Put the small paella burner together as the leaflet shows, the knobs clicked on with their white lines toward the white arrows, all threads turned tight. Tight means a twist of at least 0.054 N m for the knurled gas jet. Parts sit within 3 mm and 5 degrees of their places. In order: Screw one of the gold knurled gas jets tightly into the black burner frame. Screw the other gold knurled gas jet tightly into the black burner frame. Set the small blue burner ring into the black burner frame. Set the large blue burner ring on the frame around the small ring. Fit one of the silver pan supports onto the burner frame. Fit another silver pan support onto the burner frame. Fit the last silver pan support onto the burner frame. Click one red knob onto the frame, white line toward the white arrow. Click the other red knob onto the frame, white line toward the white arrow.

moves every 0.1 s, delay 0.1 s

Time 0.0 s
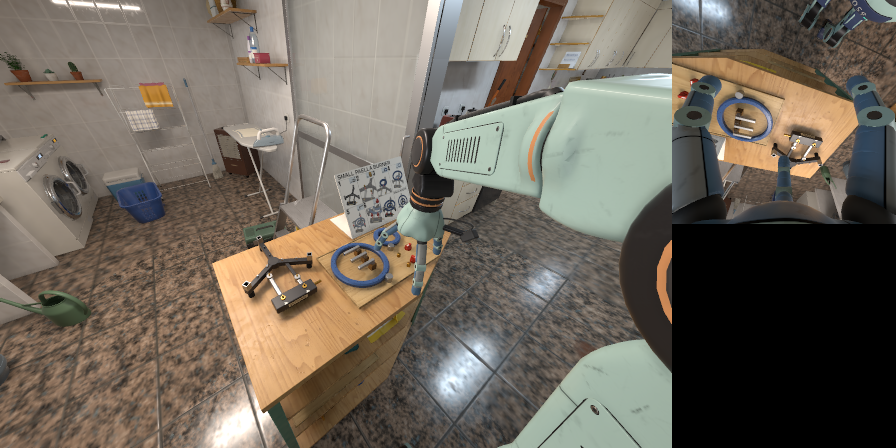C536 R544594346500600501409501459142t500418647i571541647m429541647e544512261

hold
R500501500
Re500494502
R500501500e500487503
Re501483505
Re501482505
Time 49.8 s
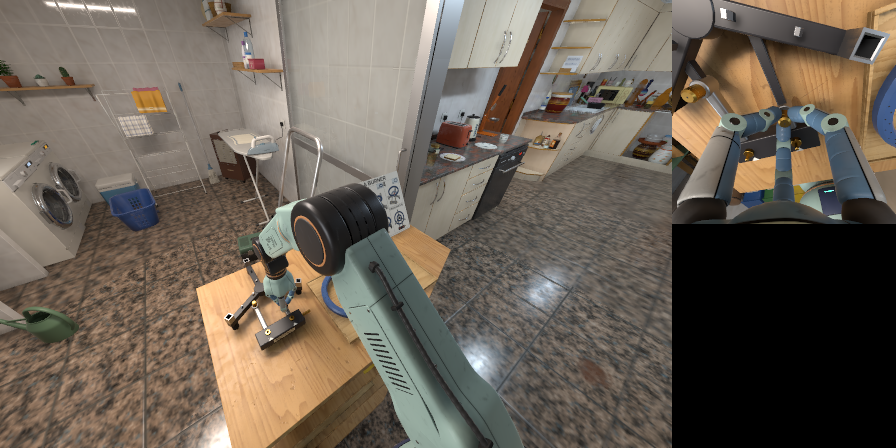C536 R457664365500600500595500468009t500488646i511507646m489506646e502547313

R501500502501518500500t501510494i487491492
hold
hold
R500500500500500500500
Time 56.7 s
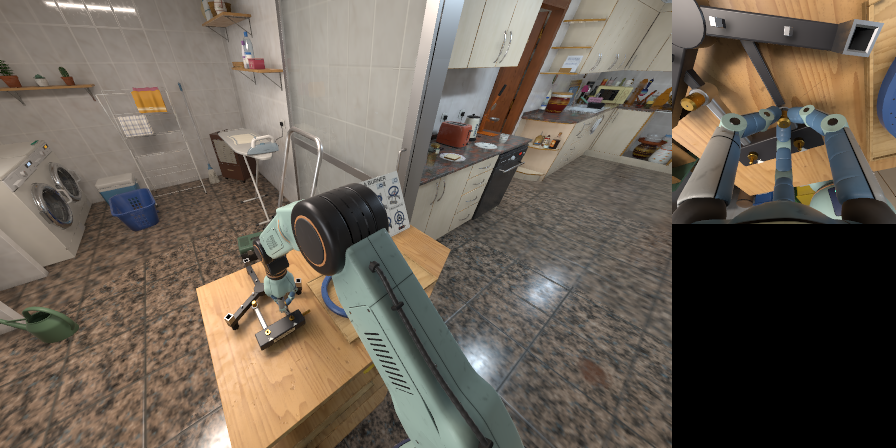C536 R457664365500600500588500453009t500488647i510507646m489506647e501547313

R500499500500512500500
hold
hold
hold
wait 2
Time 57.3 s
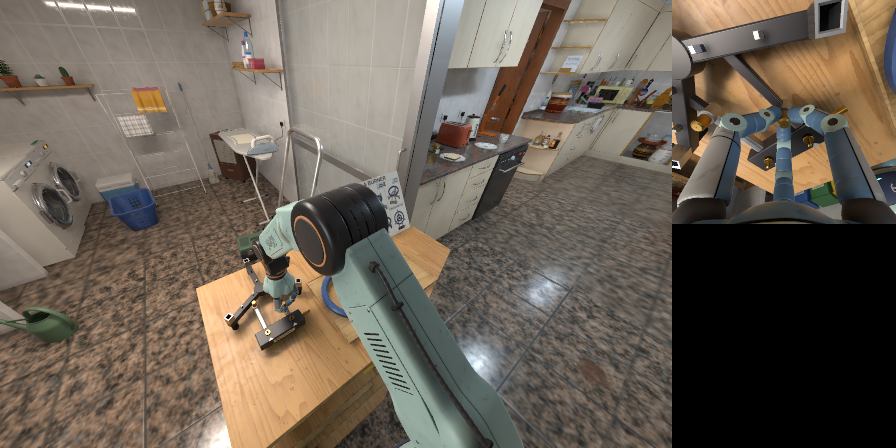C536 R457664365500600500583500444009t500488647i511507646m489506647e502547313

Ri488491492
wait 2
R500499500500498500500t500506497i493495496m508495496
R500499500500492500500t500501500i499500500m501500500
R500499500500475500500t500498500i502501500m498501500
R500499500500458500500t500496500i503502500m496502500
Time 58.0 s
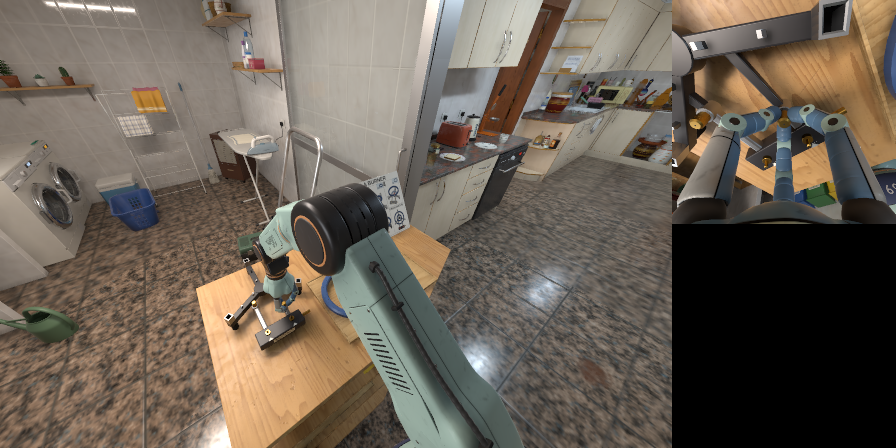C536 R457664365500600500586500449010t500487647i511507646m488507647e502546313

R500500500500450500500t500494499i505502499m496503499
R500500500500449500500i505502500
R500500500499449500500t500498500i502500501m498501500
R500500500499449501500i501500501
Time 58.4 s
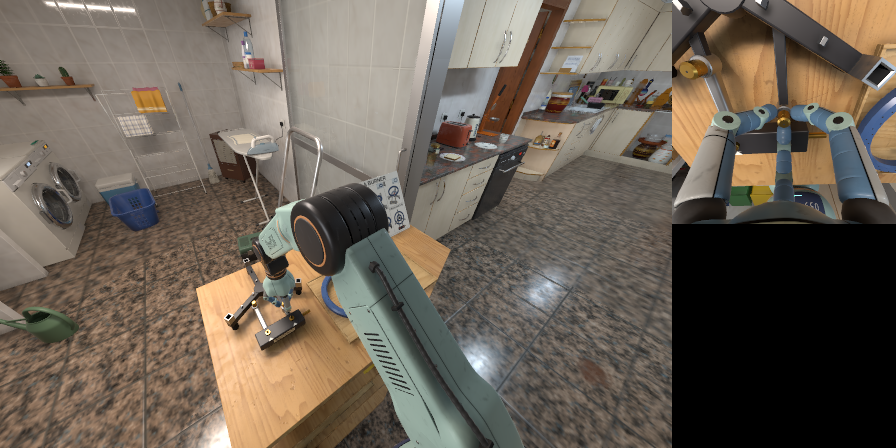C536 R457664365500600500599500515020t500481646i515510646m484509647e501546313

R500500500500449501500
R501500500500448501500
R500500500500448500500
R500500500500449500500
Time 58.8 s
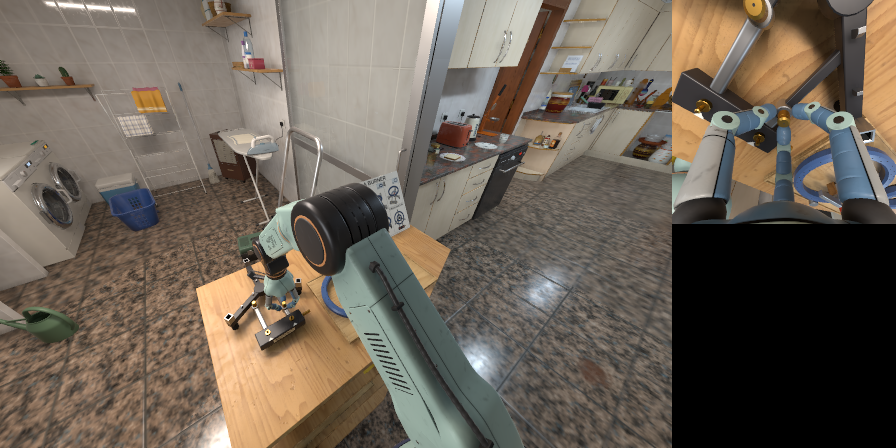C536 R457664365500600500560500580022t500481647i516510647m483509647e502546313

R500500500500449500500
R500500500500448500500
R500500500499449500500
R500500500499448500500
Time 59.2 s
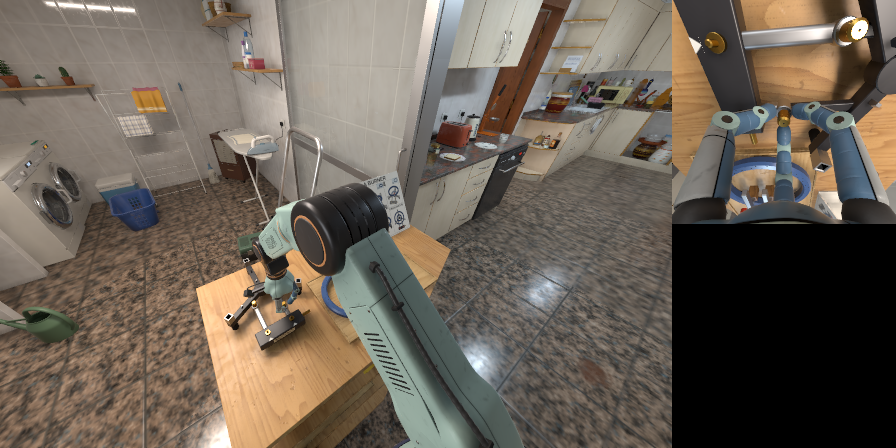C536 R457664365500600500477500597022t500481647i516510647m483509647e501546313

R500500500500449501500
R500500500500449501500
R500500500500448500500
R500500500500448500500
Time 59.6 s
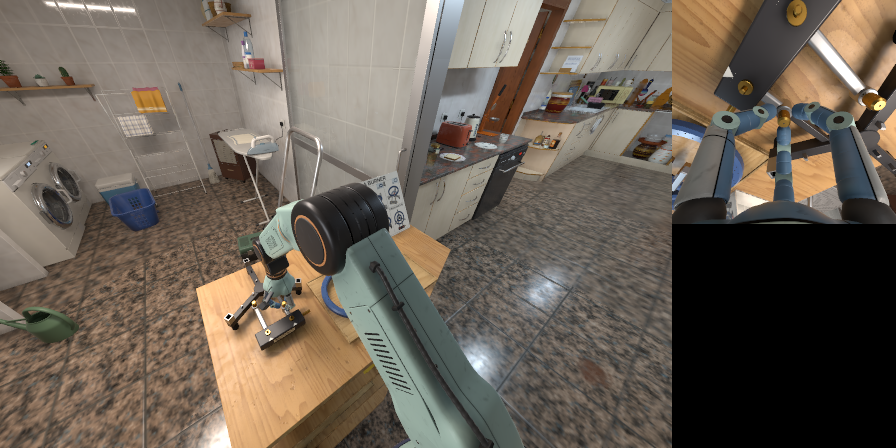C536 R457664365500600500421500562022t500481647i516510647m483509647e502546313

R500500500500449500500
R500500500500449500500
R500500499499449500500
R500500499499448500500
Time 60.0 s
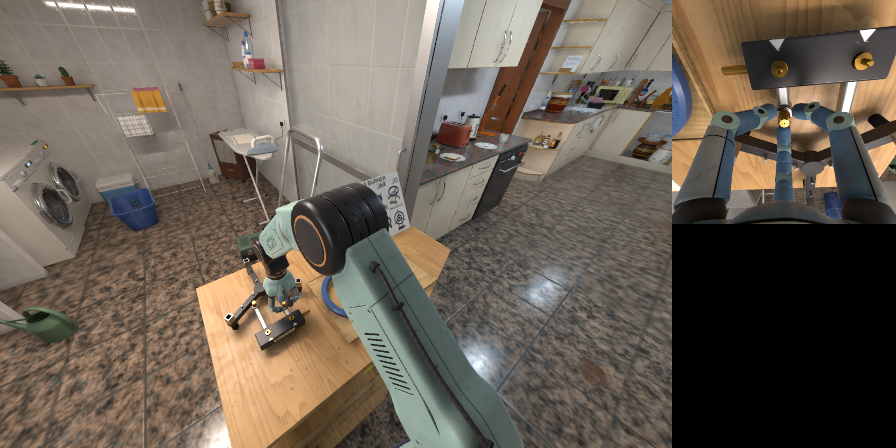C536 R457664365500600500401500489022t500481647i516510647m483509647e502546313

R500500500500449501500
R500500500500449501500
R500500500500449500500
R500500500500452500500
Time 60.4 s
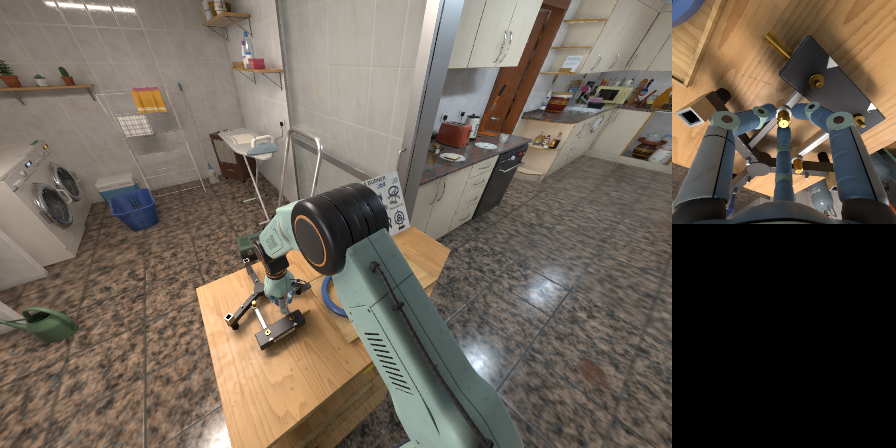C536 R457664364500600500445500416022t500481647i516510647m483509647e501546313

R500500500500470500500
hold
hold
hold
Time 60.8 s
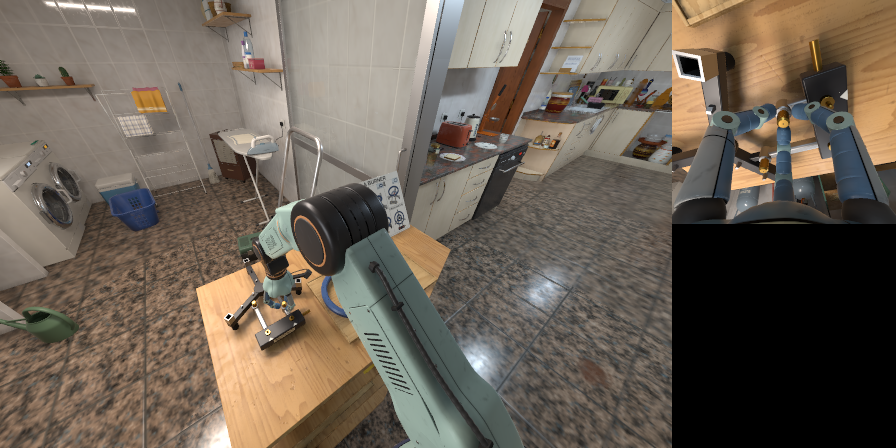C536 R457664364500600500479500402022t500481647i516510647m483509647e501546313

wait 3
R499501500
hold
R500500500
hold
Rt500505500i495497500m505497500
R500500500500501500500
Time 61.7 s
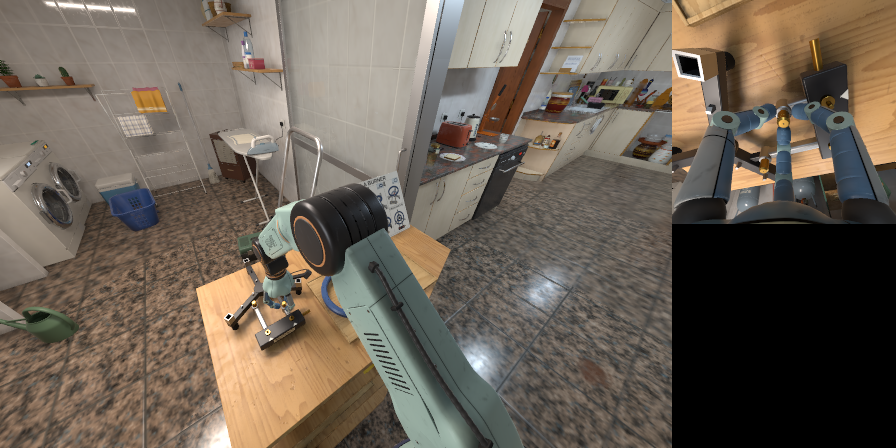C536 R457664364500600500478500402022t500481647i516510647m483509647e501547313

R500500500500504500500t500506500i495497500m505497500
R500500500500509500500t500501500i495497500m505497500
R500500500500516500500i499499499m505497499
R500500500500532500500t500505497i494496496m506497496
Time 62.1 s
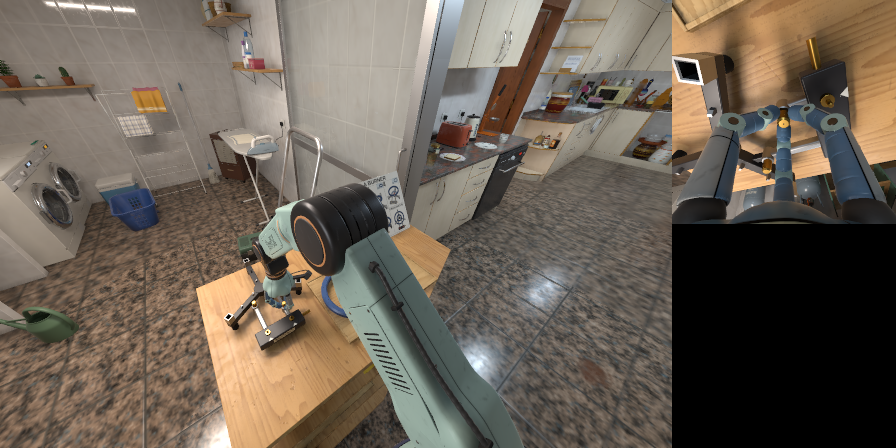C536 R457664364500600500472500404012t500486647i512507648m488507648e501547313

R500501500500546500500t500510495i489494493m511494493
R500500500500553500500t500511495i487494493m511493493
R500500500500555499500t500511495i487494493m511491493
R500500500500554499500t500512495i485493492m513490492
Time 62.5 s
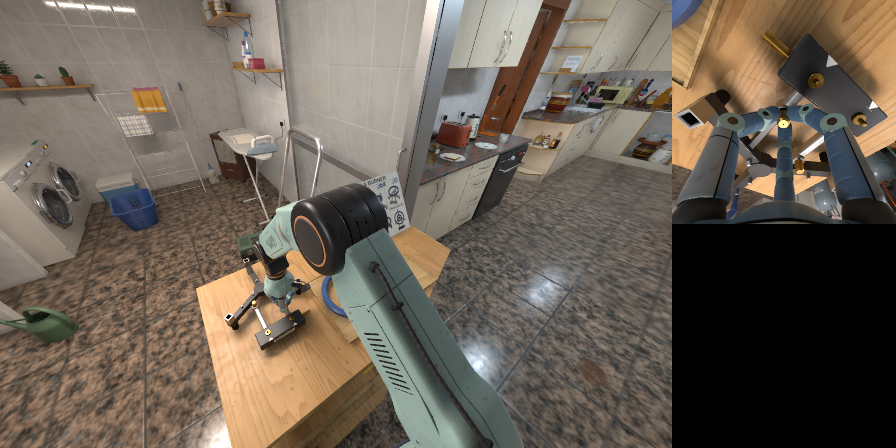C536 R457664364500600500421500438009t500487646i511506646m490507647e502546313

R500499500500554500500t500512494i485492491m513489491
R500500500500555500500
R501500500500554499500
R501500500500554499500
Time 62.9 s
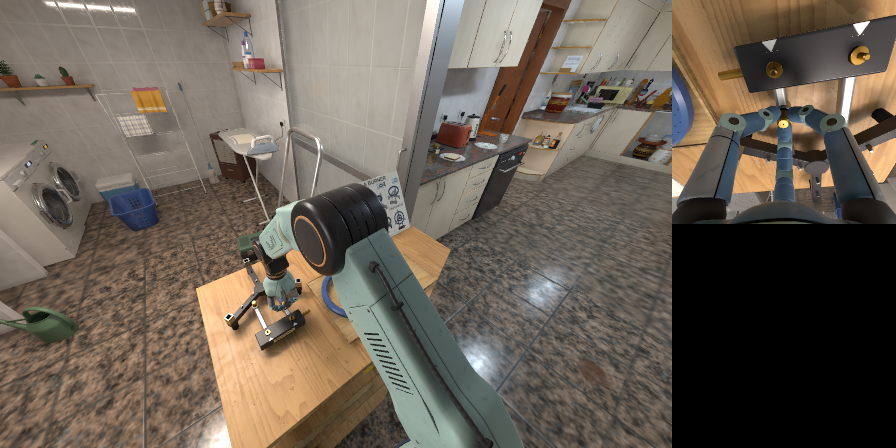C536 R457664364500600500401500516009t500487647i510506646m490507646e501547313

R500500500500554500500
R500499500500554500500
R501500499500554499500
R500500499500554499500
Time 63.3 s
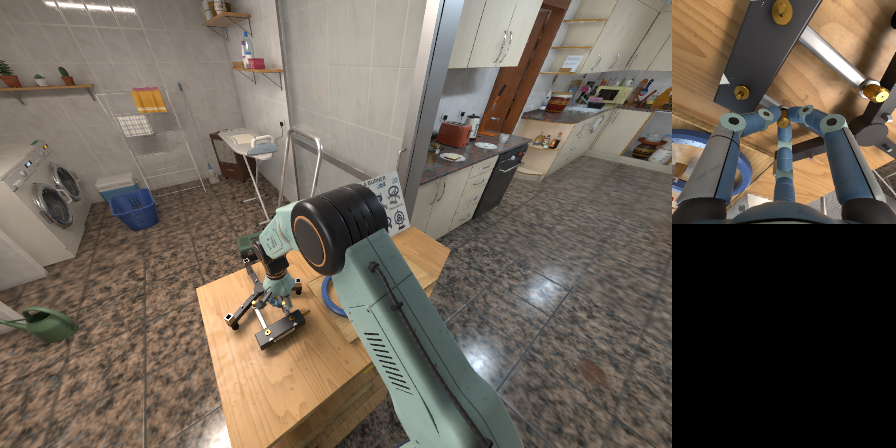C536 R457664364500600500453500588009t500487646i510507646m490507646e501547313

R500500499500554500500m513488491
R500500499500555500500
R500499499500554499500
R500500499500554499500
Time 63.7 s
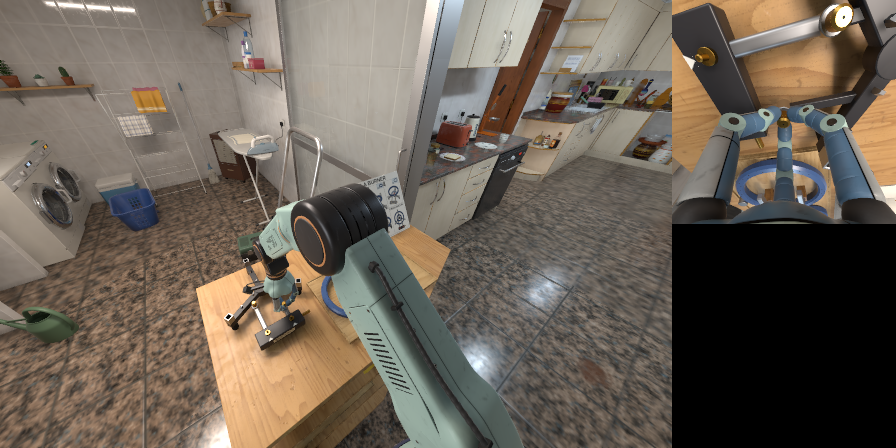C536 R457664364500600500522500597009t500487646i510507646m490507646e501547313

R500500499501554500500
R500499499501554500500
R500500499500554500500
R500500499500554500500i486491492m512487491
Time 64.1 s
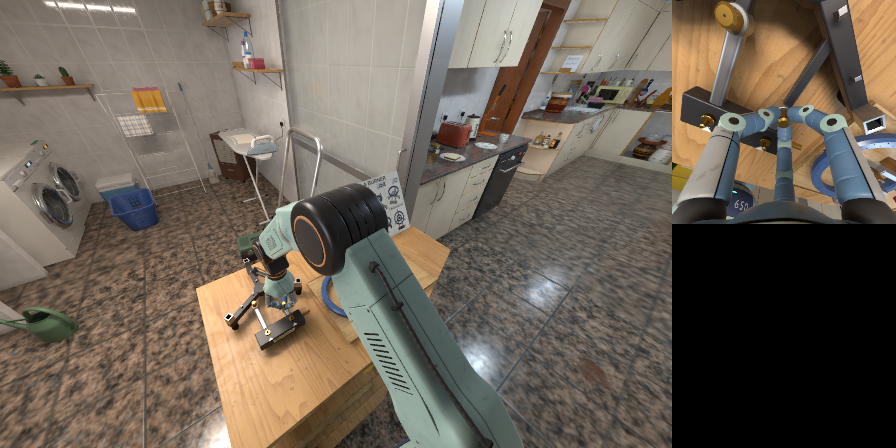C536 R457664365500600500587500550008t500487646i510507646m490507646e501547313

R500499499500554499500
R499500499500555499500
R499500500500551500500
R499499500500531500500
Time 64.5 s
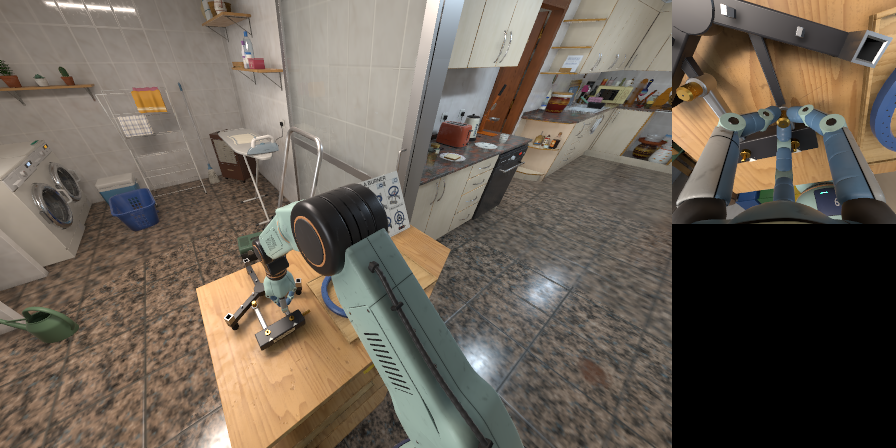C536 R457664364500600500592500462009t500487646i510506646m490506646e501547313

R499500500500511500500
hold
hold
R499500500500497500500t500506497i493495496m507494496
